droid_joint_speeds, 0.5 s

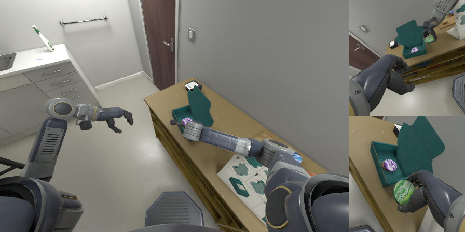R joints 35 52 -98 103 14 -96 95, 461 -115 956, 0 -1 -100, 89 -46 0, 76, tips 15 2 124, 22 94 125, 4 94 125, -12 88 122, -28 90 109. L joints 76 51 -66 107 83 -86 -23, 421 234 1096, -6 -18 -98, -70 71 -9, 45, tips 15 -17 125, 21 -77 125, 4 -77 125, -12 -77 122, -28 -80 109. Torso joints 705. Base. Head -1 51. Camera 109 1 1561, 63 -1 -78, -1 -100 0

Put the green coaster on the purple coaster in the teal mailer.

[-0.18, 0.25, 0.09, -0.82, 0.37, 1.09, -0.80, 0.36, 0.000, 0.000, 0.000, 0.000, 0.000, 0.000, 0.000, 0.000, 0.000, 0.000, 0.000, 0.000, 0.000, 0.000, 0.000, 0.01, 0.00, 0.00, 0.00, 0.00, 0.00, 0.00, 0.53, 0.000, 0.000, 0.000, 0.000, 0.000, 0.000, 0.000, 0.000, 0.000, 0.000, 0.000, 0.000, 0.000, 0.000, 0.000, 0.000, 0.000, 0.000, 0.000, 0.00, 0.00]
